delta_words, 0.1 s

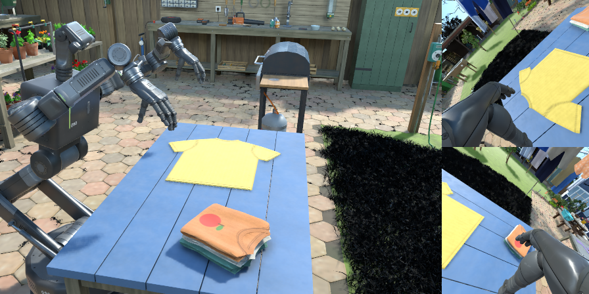R -192 413 1081, 0 100 0, 95 0 -32, 96, tips 15 -12 123, 21 106 124, 4 106 125, -13 107 122, -28 104 102. L -135 417 1632, 0 100 0, -95 0 32, 96, tips 15 12 123, 21 -106 124, 4 -106 125, -13 -107 122, -28 -104 102. Base. Camera 708, 1 42 91, 100 -2 0

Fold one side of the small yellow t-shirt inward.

R right 0 L right 0m500501500r500501500
